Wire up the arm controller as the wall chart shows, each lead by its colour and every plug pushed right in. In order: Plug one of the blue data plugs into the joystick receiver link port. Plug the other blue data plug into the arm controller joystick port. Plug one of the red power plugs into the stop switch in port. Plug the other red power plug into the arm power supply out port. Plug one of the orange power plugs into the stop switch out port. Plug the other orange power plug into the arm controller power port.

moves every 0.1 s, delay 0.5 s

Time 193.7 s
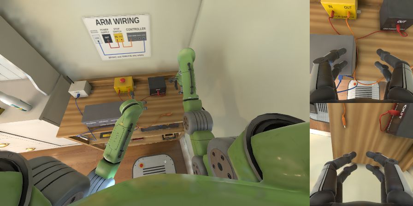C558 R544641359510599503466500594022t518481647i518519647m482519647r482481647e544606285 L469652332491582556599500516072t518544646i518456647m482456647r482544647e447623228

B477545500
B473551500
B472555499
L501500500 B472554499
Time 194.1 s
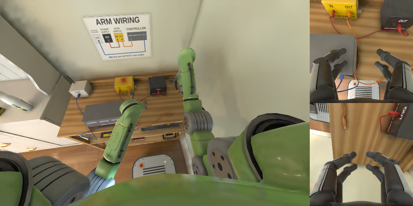C558 R543642358510600503466501594022t518481647i518519647m482519647r482481647e543606284 L469652331491582556599500516072t518544646i518456647m482456647r482544647e447623227

B475550500
B478543500
B483534500
B488523500
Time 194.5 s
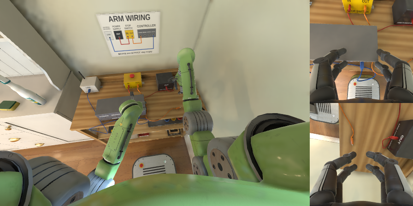C558 R543641359510599503466500594022t518481647i518519647m482519647r482481647e546606287 L469652332492582557599499516072t518544646i518456647m482456647r482544647e450623229

B495511500
hold
hold
hold
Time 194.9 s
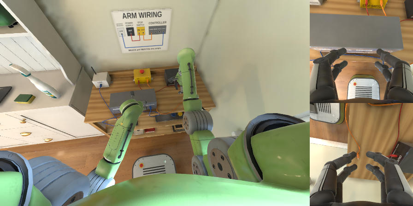C558 R544641359510599503466500594022t518481647i518519647m482519647r482481647e546606287 L470652332492582557599499516072t518544646i518456647m482456647r482544647e450623230

hold
hold
hold
hold
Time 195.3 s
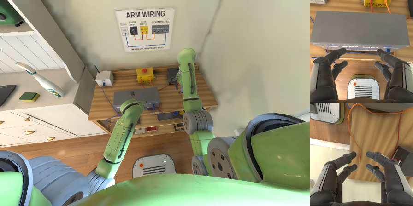C558 R544641359510599503466500594022t518481647i518519647m482519647r482481647e544606286 L470652332492582557599499516072t518544646i518456647m482456647r482544647e448623229

hold
hold
R512507502 L499513499
R525515504e509505501 L498526498
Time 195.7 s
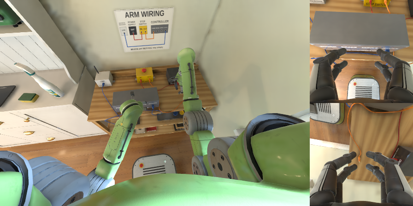C558 R544641359510599503466500594022t518481647i518519647m482519647r482481647e544606285 L469652332491582557599500516072t518544646i518456647m482456647r482544647e447623228

R535521506500499500500e513507502 L497531498e498503496
R541525508e508504502 L497530500e498508495
R544528510501499500500 L497527506
R543529509 L496520513
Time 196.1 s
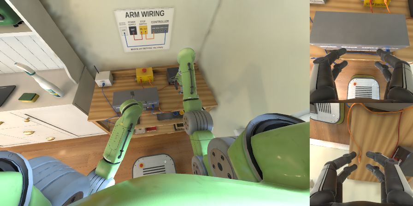C558 R544641359510599503466500594022t518481647i518519647m482519647r482481647e543606285 L469652332492582557599499516072t518544646i518456647m482456647r482544647e447623228

R540532509501499500500 L497510514
R534535507 L498503512
R521531503 L497500513
R508524500 L496499517501501500500
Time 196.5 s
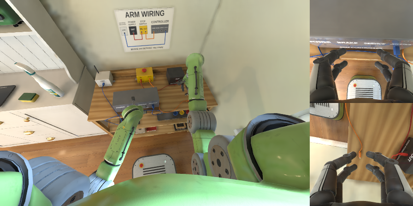C558 R559651363510599503465501594022t518481647i518519647m482519647r482481647e548608286 L468665332491582556599500516072t518544646i518456647m482456647r482544647e447625226

R501513501 L496499522
R499505502 L496499525
Re499512499 L496498525
L497498523t502500501i500500501
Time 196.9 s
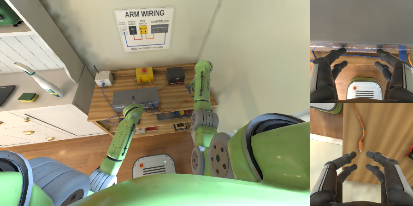C558 R575665366509600503464501593022t518481647i518519647m482519647r482481647e555613290 L467669337491582556599500516072t518544646i518456646m482456647r482544647e448628229

L497498522
L497498523
L496498522
R499500500 L496498522
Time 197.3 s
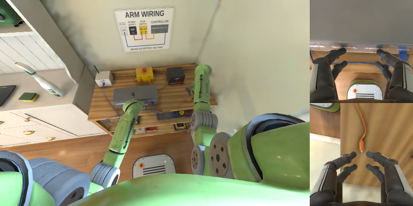C558 R576669367509599504464500593022t518481647i518519647m482519647r482481647e555616291 L466670345491582557599500515072t517544646i518456646m482456647r482544647e450628236

L496498520t502500500
L497498516
hold
L499498506501499500500
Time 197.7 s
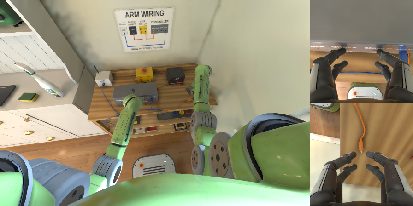C558 R576670367509599504464500593022t518481647i518519647m482519647r482481647e555618290 L465670352492582556599500515073t518544647i518455647m482456647r482544647e451628243

hold
hold
hold
hold
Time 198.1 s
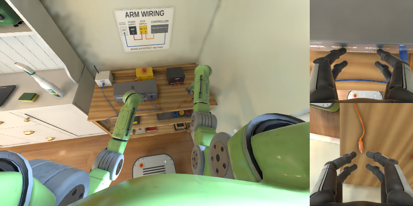C558 R576670367509599504464500593022t518481647i518519647m482519647r482481647e555618290 L464670358492582556599500514073t518545647i518456647m482456647r482544647e452628248

hold
R499500500 Lt501499499
hold
Re499507500
Lt501499500
hold
R499503500500499500500 L500496497t500494501i500505500m500506500r500494500
R500509500500497500500 L501492489t500488501i500511500m500511500r500489500
R500514499500496499500 L501485485501501500500t499488500i500512499m500512500r500488500
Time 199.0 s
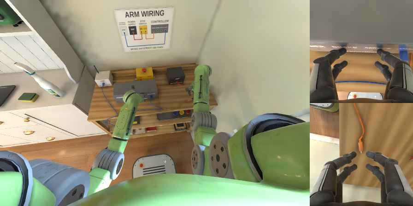C558 R576670367509599504464500593022t518481647i518519647m482519647r482481647e555618290 L464670359491582556599500515073t519545646i518456647m482456647r482544647e452627249

R501515499501495499500 L501474490503502500500t499488500i500512500m500512500r500488500
R500514499501496500500 L503463495509505499500t500488500i500512500m500512500r500488500
R500513499 L507455496516510498500t500493498i500510498m500510498r500490498
R500510499 L511452495520512498500t500478492i500532488m500532488r500468488
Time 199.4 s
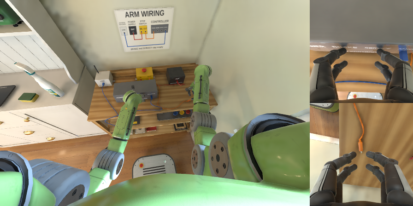C558 R576671367509599504464500593022t518481647i518519647m482519647r482481647e555619290 L464669358491582557599500515071t519543646i518456647m482457647r482543647e452627248

R500506499 L515451494522513499500t500498500i500503500m500503500r500498500
R499503499 L518452494524513499500t500493499i500509498m500509498r500491498
L519452494525512499500t500509504i500488505m500488505r500512505
L517459495522510500500i500492503m500492503
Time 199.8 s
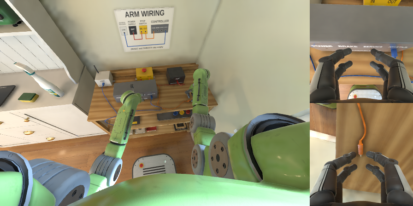C558 R576677367510599504458500591022t518481647i518519647m482519647r482481647e555622289 L465659354494578562599499511041t518527647i518471647m482471647r482529647e451626242

L513469496516508500500r500508503
L508481498510505500500
L503492499505502500500
L501498499
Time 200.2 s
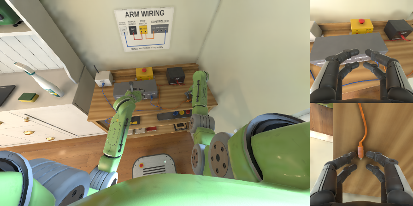C558 R577680367509599504458500591022t518481647i518519646m482519647r482481647e555623289 L470640353507559581600496494012t518516644i518487643m482487643r482513643e448628230

hold
hold
hold
Rt501499500
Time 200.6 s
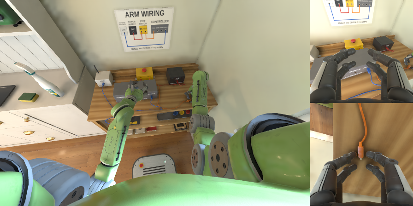C558 R576680367509599505458500591022t518481647i518519646m482519647r482481647e555623289 L477624352518535592598500481028t518522646i518478646m482479646r482521646e447629225

L499499499
hold
Ri500501501
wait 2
Rt499505500i500495500m500495500r500505500
hold
Ri500495500m500494500r500505500
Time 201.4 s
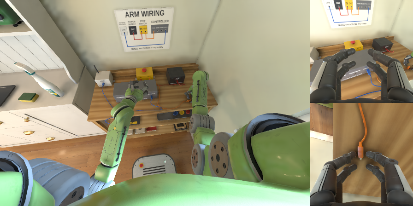C558 R576680367509599504458500591022t519481646i518519646m482519647r482481647e555623289 L478623352519533593598500480028t518522646i518478647m482478647r482522647e447629224

Rt500505500i500495500m500494500r500505500
Rt500505500i500495500m500494500r500505500
Rt500505500i500495500m500494500r500505500
Rt500499500i500499500m500494500r500505500
Rm500495500r500505500
Ri500500499r500505500
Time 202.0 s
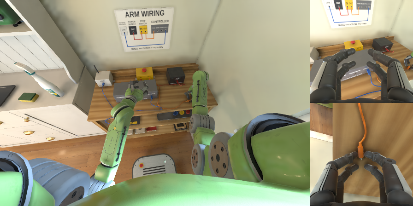C558 R576680367509599505458500591013t518485646i518515647m482514647r482486647e555623289 L478623352519533593598500480028t518522646i518478647m482478647r482522647e447629224

Rt500516493i500479490m500481489r500518490
Rt500529484i500462476m500464473r500535474
Rt500537475i500452462m500454457r500545459
Rm500455459r500544461
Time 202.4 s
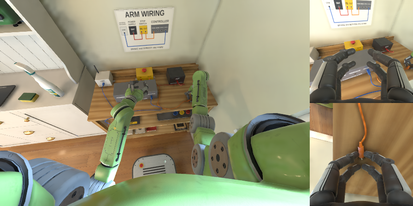C558 R576680367509599505458500591010t518487647i518513647m482507647r482491647e555623289 L478623352519533593598500480028t518522646i518478647m482478647r482522647e447629224

Rm500456460r500543462 L499500499
Rt500534477
hold
hold
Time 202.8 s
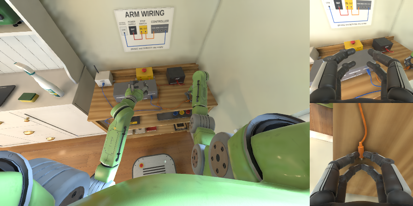C558 R576680367509599505458500591005t518490646i518511646m482504646r482495645e555623289 L478623352519533593598500480028t518522646i518478647m482478647r482522647e447629224

R500496499
R500491499
R500484499
R499479499
R499471499
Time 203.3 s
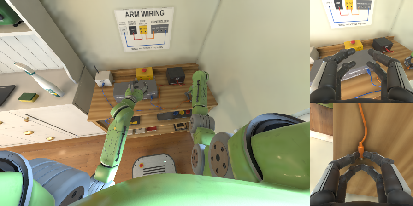C558 R576680367509599504458500591004t518491645i518511646m482504645r482495645e555623289 L477623352519533593598500480028t518522646i518478647m482478647r482522647e447629224

R496463499500499501500e501488504
R484457500502494507500e501487504
R470459502504489514500e501484501 Le500503501
R456468503506485519500
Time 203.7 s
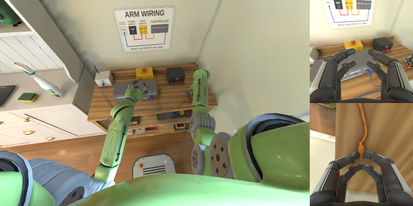C558 R576676367510599505458500591004t518491645i518511646m482504645r482495645e555622288 L477623352519533593598500480028t518522646i518478647m482478647r482522647e447629224

R446479503507484521500
R441484503509483521500
R440486503510484521500
R439487504512484521500
